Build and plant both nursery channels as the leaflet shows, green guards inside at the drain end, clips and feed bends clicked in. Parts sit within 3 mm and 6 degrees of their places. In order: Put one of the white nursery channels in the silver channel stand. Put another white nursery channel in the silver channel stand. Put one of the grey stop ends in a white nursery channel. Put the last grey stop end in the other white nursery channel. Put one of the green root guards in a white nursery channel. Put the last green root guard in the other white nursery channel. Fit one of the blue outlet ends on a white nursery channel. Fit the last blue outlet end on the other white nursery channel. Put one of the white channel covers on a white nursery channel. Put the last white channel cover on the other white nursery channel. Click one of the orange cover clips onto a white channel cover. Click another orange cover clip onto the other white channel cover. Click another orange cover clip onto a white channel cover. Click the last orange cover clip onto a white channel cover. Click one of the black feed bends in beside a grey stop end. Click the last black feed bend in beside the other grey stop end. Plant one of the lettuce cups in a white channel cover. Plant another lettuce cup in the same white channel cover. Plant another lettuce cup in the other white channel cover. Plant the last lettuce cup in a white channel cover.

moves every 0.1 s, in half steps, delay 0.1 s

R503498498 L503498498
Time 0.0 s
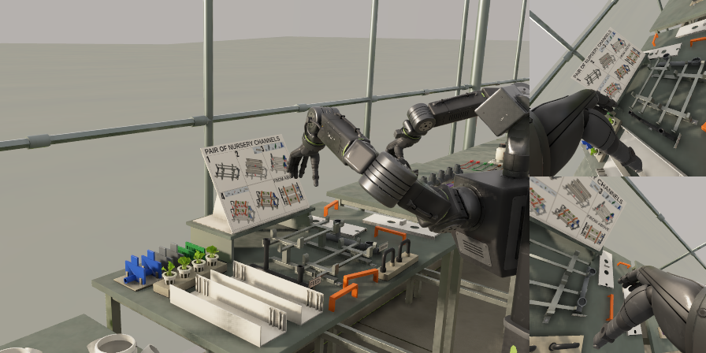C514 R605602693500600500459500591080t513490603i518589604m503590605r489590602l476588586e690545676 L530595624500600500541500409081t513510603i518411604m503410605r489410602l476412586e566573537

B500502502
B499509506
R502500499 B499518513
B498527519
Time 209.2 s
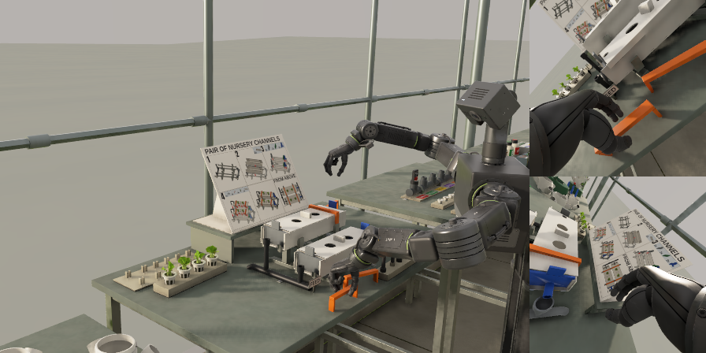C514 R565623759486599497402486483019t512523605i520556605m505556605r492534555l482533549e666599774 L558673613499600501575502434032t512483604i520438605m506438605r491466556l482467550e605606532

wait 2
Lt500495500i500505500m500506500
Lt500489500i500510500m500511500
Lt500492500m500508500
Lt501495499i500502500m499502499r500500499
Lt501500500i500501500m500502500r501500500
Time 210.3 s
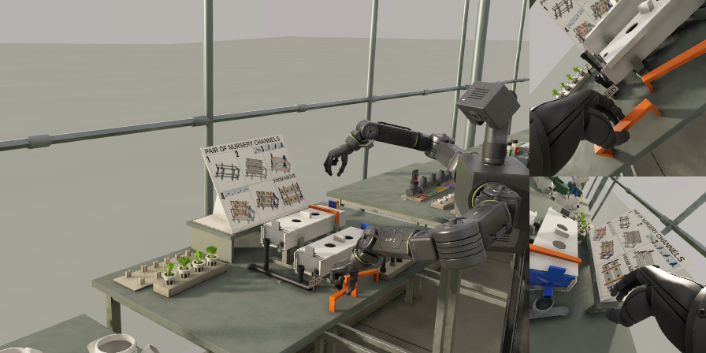C514 R565623759486599497402486483019t512523605i520556605m505556605r492534555l482533549e666599774 L558673613499600501575502434013t513474604i520447605m506448605r492466555l482467550e605606532

Lt502484494i499508497m499509496r500500498l501500498
Lt502485495r500500498l500500498
Lm500508497r500500498l500500498
Lr500500498l500500498
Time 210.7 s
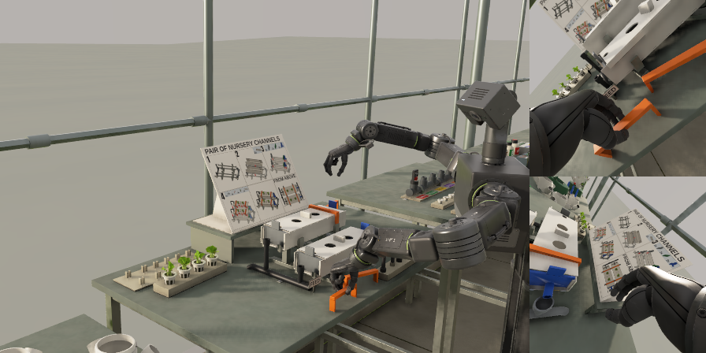C514 R565623759486599497402486483019t512523605i520556605m505556605r492534555l482533549e666599774 L558673613499600501575502434011t513472604i520448605m505449605r492466552l483467547e605606532

hold
L501494498r500500498l500499498
L502472501
L504444508499504502500
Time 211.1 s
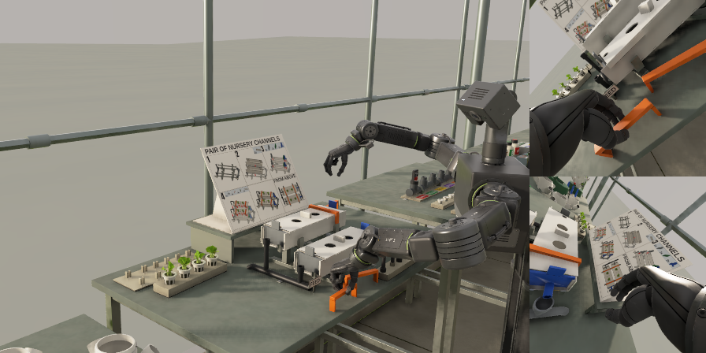C514 R565623759486599497402486483019t512523605i520556605m505556605r492534555l482533549e666599774 L558673613499600501575501434011t513473604i520448605m505449605r492466550l482467545e606606532

L509410530499520502500r499499498l500499499e494464506
R503498499 L517390556500538500500e476452521
L521394581500554500500e458450536
L526412598500566500500e444452553
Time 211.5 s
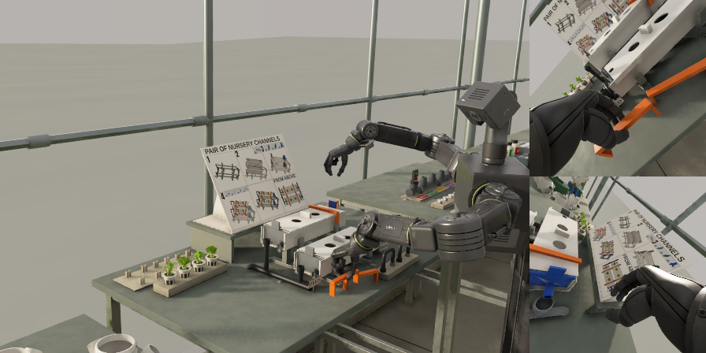C514 R565623759486599497402486483019t512523605i520556605m505556605r492534555l482533549e666599774 L559658619498600501566502425011t513473604i520449605m505449605r491465548l482466543e603599534

L527434608502572501500e436460565
L529446615502574501500
L530454618502576501500
L531462620503576499500
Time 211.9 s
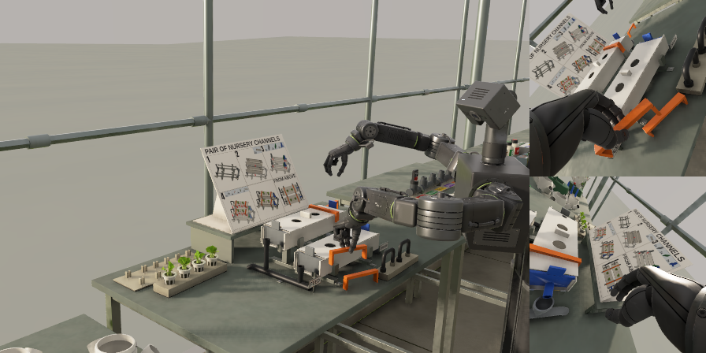C514 R565623759486599497402486483019t512523605i520556605m505556605r492534555l482533549e666599774 L563647635499600501536502407011t513473604i520449605m505449605r491465548l482466543e595594542

L530470622503576499500
L530474622503574499500
L532478623503574499500e439510629
L532480623502574501500
